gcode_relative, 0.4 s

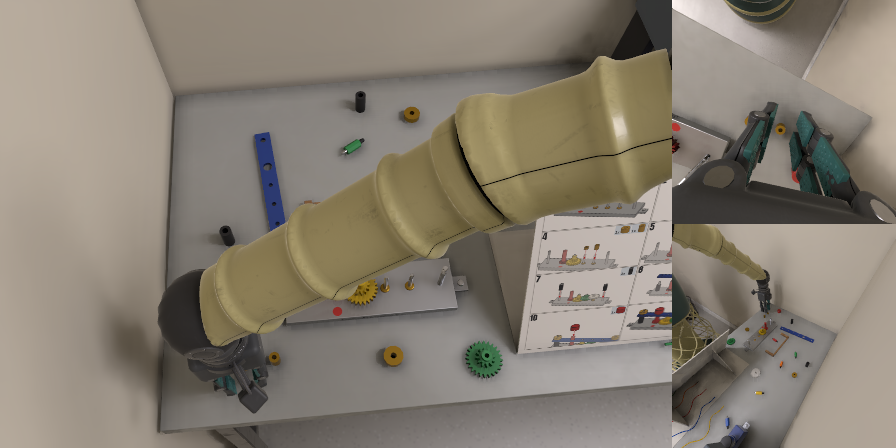R 622 301 44, 0 -1 -100, 8 100 -1, 28. Camera 392 236 829, 44 -14 -89, -34 -94 -2

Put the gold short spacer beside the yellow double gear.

G91 G1 X-0.1 Y-0.4 Z-20.0
